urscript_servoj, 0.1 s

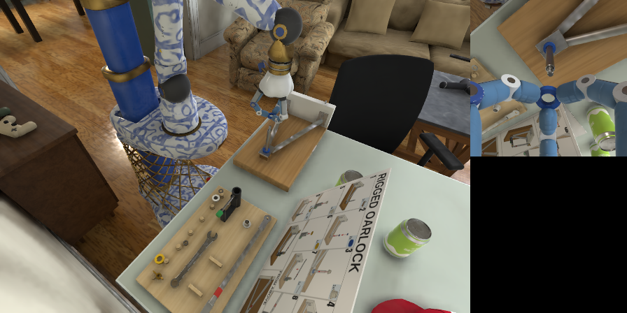R joints 21 3 22 107 -1 70 -20, 431 3 965, 1 0 -100, 93 37 1, 19, tips 0 -18 131, 15 8 131, -15 8 131. Torso joints 395. Base. Camera 606 -550 1407, -32 59 -74, 87 49 2
servoj([0.3642, 0.0439, 0.3844, 1.8677, -0.0193, 1.2209, -0.3529])
rq_move(221)
set_thumb([0.000, -0.018, 0.131])
set_index([0.015, 0.008, 0.131])
set_middle([-0.015, 0.008, 0.131])
set_torso([0.395])
set_base([0.000, 0.000, 0.0000])

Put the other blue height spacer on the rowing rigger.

servoj([0.3596, 0.0692, 0.3855, 1.8826, -0.0188, 1.2040, -0.3500])
rq_move(248)
set_thumb([0.000, -0.011, 0.127])
set_index([0.004, 0.002, 0.124])
set_middle([-0.004, 0.002, 0.123])
